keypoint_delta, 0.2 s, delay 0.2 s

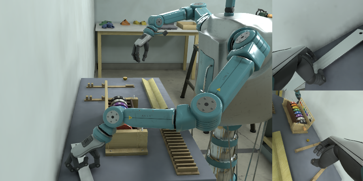R 36 396 1621, 0 100 0, -81 0 -59, 20, tips 15 29 125, 24 65 126, 6 64 126. L -159 598 864, -1 100 5, 92 -1 38, 19, tips 17 -21 107, 17 -70 108, 5 -41 64. Base. Camera 601, 1 34 94, 100 -3 0

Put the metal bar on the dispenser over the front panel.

R500500500t500500500i500501500m500500500 L500480500485499495512499506t500495498i501505499m500500500 B500500500
